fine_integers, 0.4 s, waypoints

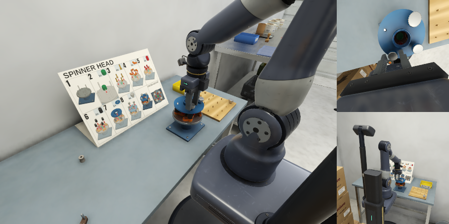R 310 -44 960, 0 0 -100, 0 -100 0, 35. Base. Camera 43 424 1314, 51 -62 -60, -76 -65 3
30994,-4357,96040,-31409,66,-21,3548,0,0,0

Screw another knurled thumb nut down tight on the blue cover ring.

30996,-4389,96095,-27900,-14397,-20,3547,-6,-14,-1
